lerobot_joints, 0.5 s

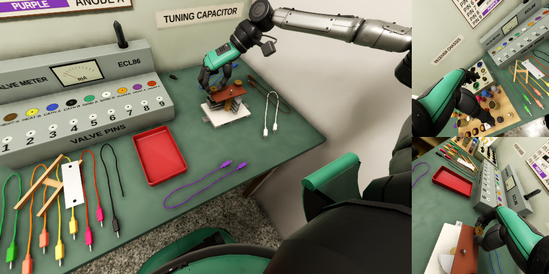R joints 109 70 -109 93 126 -61 -63, 506 -287 904, 0 0 -100, 28 96 0, 18, tips 14 31 123, 24 63 125, 6 64 125, -10 42 56, -22 42 51. L joints 85 127 -51 140 105 -66 20, 320 378 1071, 0 0 -100, -100 0 0, 96, tips 15 12 123, 21 -106 124, 4 -106 125, -13 -107 122, -28 -104 102. Torso joints 220. Base. Head -28 47. Camera 135 -37 1259, 49 -32 -81, -46 -89 7
{"right_j1.pos": 109.0, "right_j2.pos": 69.9, "right_j3.pos": -108.7, "right_j4.pos": 92.6, "right_j5.pos": 126.2, "right_j6.pos": -60.5, "right_j7.pos": -63.3, "right_grip.pos": 19, "right_thumb_x.pos": 14.3, "right_thumb_y.pos": 30.6, "right_thumb_z.pos": 123.4, "right_index_x.pos": 24.4, "right_index_y.pos": 63.2, "right_index_z.pos": 125.1, "right_middle_x.pos": 6.3, "right_middle_y.pos": 64.2, "right_middle_z.pos": 125.1, "right_ring_x.pos": -9.7, "right_ring_y.pos": 42.1, "right_ring_z.pos": 55.9, "right_little_x.pos": -22.1, "right_little_y.pos": 41.7, "right_little_z.pos": 50.9, "left_j1.pos": 85.4, "left_j2.pos": 127.4, "left_j3.pos": -51.5, "left_j4.pos": 140.2, "left_j5.pos": 105.1, "left_j6.pos": -65.7, "left_j7.pos": 19.7, "left_grip.pos": 100, "left_thumb_x.pos": 15.1, "left_thumb_y.pos": 12.0, "left_thumb_z.pos": 123.1, "left_index_x.pos": 21.1, "left_index_y.pos": -105.7, "left_index_z.pos": 124.2, "left_middle_x.pos": 4.0, "left_middle_y.pos": -106.2, "left_middle_z.pos": 125.3, "left_ring_x.pos": -12.5, "left_ring_y.pos": -106.9, "left_ring_z.pos": 121.5, "left_little_x.pos": -28.1, "left_little_y.pos": -104.4, "left_little_z.pos": 102.2, "t1.pos": 220.3, "forward.pos": 0.0, "left.pos": 0.0, "turn_left.pos": 0.0, "pan.pos": -27.6, "tilt.pos": 47.0}

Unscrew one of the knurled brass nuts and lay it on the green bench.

{"right_j1.pos": 103.4, "right_j2.pos": 45.1, "right_j3.pos": -105.8, "right_j4.pos": 63.6, "right_j5.pos": 128.9, "right_j6.pos": -101.5, "right_j7.pos": -123.1, "right_grip.pos": 4, "right_thumb_x.pos": 15.8, "right_thumb_y.pos": 38.3, "right_thumb_z.pos": 121.4, "right_index_x.pos": 23.0, "right_index_y.pos": 57.7, "right_index_z.pos": 123.6, "right_middle_x.pos": 6.4, "right_middle_y.pos": 58.7, "right_middle_z.pos": 122.8, "right_ring_x.pos": -10.7, "right_ring_y.pos": 43.0, "right_ring_z.pos": 56.0, "right_little_x.pos": -21.7, "right_little_y.pos": 41.7, "right_little_z.pos": 50.8, "left_j1.pos": 85.3, "left_j2.pos": 127.4, "left_j3.pos": -51.8, "left_j4.pos": 140.3, "left_j5.pos": 104.8, "left_j6.pos": -65.5, "left_j7.pos": 19.7, "left_grip.pos": 100, "left_thumb_x.pos": 15.1, "left_thumb_y.pos": 12.0, "left_thumb_z.pos": 123.1, "left_index_x.pos": 21.1, "left_index_y.pos": -105.7, "left_index_z.pos": 124.2, "left_middle_x.pos": 4.0, "left_middle_y.pos": -106.2, "left_middle_z.pos": 125.3, "left_ring_x.pos": -12.5, "left_ring_y.pos": -106.9, "left_ring_z.pos": 121.5, "left_little_x.pos": -28.1, "left_little_y.pos": -104.4, "left_little_z.pos": 102.2, "t1.pos": 221.9, "forward.pos": -0.1, "left.pos": -0.1, "turn_left.pos": 0.0, "pan.pos": -27.6, "tilt.pos": 47.0}
